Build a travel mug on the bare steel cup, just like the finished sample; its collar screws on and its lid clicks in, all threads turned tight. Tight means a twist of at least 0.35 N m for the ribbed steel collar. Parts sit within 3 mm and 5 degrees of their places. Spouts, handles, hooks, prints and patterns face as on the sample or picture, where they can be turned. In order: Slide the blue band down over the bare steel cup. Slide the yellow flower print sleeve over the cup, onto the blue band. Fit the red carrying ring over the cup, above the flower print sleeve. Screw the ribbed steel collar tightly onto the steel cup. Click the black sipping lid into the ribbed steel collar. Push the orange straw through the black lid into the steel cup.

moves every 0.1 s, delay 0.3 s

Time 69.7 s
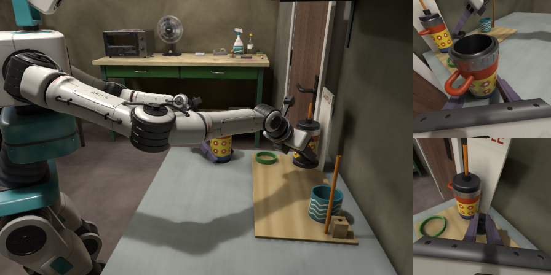C522 R577603463563563546559499419020e471553393 L514619493557558441428500430073e403576553

R459475523
R459475522
R459475522500501501500
R459477523
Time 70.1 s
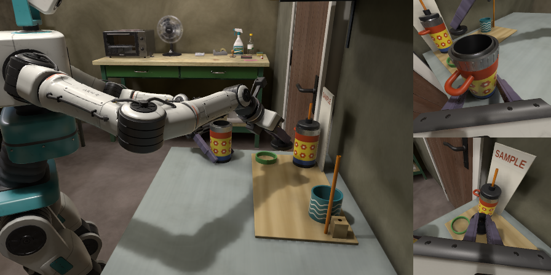C522 R558592473563563545558500419020e468549385 L514619493557558441428500430073e403576553

R458480524
R457486524500500500500
R456492524
R458497523e507502516
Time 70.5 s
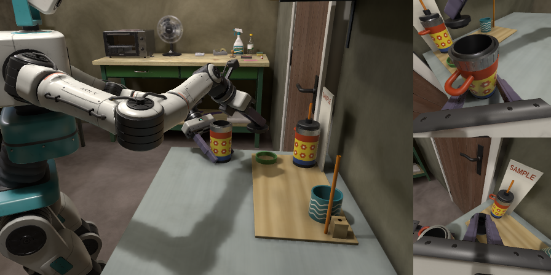C522 R540581482564563544557500418020e468547384 L514619493557558441428500430073e403576553

R463501520500501501500e507503517
R476503514e505504513
R487505508e503502507
R494504503e501502503
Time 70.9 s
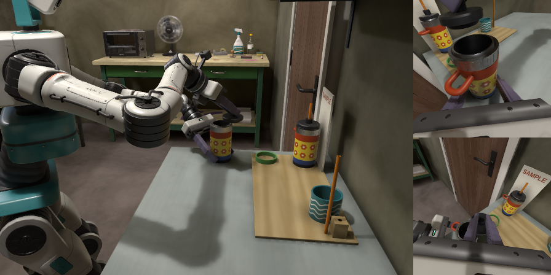C522 R521577493564563544557500418020e471548389 L514619493557558441428500430073e403576553

R497502501e500502501
hold
hold
hold
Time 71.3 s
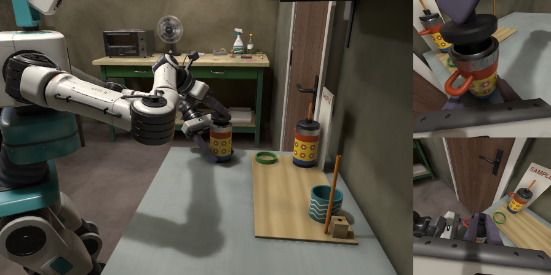C522 R514578497564563544556500417020e472550394 L514619493557558441428500430073e403577553

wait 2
R501503500
R501507500
R500509500
R500510500
